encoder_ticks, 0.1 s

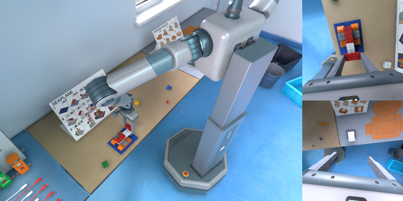R joints -4 124 8 123 121 -75 33, 413 -438 550, 0 0 -100, 0 -100 0, 128. L joints 54 89 -117 123 -138 42 -20, 227 506 83, 0 0 -100, 97 23 0, 63. Torso joints 886. Base. Camera -468 846 1168, 54 -40 -74, -59 -80 0
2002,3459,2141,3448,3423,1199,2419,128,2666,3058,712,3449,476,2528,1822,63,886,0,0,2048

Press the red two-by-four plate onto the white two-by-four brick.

2001,3459,2141,3448,3423,1199,2419,128,2662,3061,712,3445,470,2529,1832,53,886,0,0,2048
